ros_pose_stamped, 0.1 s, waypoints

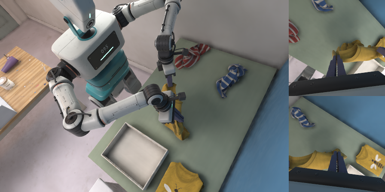R 607 -65 240, 30 20 -94, 46 -89 -4, 3. L 461 78 243, 8 -9 -99, 71 -69 11, 4. Base. Camera 770 -321 1004, -43 30 -85, 80 57 -20
right_pose: {position: {x: 0.6070, y: -0.0649, z: 0.2399}, orientation: {x: -0.957, y: -0.229, z: -0.169, w: 0.062}}
right_gripper: {position: 0.0032}
left_pose: {position: {x: 0.4615, y: 0.0779, z: 0.2429}, orientation: {x: 0.920, y: 0.388, z: 0.019, w: 0.054}}
left_gripper: {position: 0.0042}
base: {forward: 0.0000, left: 0.0000, turn_left: 0.000}

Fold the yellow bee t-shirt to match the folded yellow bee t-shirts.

right_pose: {position: {x: 0.5973, y: -0.0682, z: 0.2524}, orientation: {x: -0.950, y: -0.258, z: -0.168, w: 0.044}}
right_gripper: {position: 0.0007}
left_pose: {position: {x: 0.4554, y: 0.0778, z: 0.2599}, orientation: {x: 0.924, y: 0.378, z: 0.020, w: 0.058}}
left_gripper: {position: 0.0011}
base: {forward: -0.0002, left: -0.0001, turn_left: 0.000}
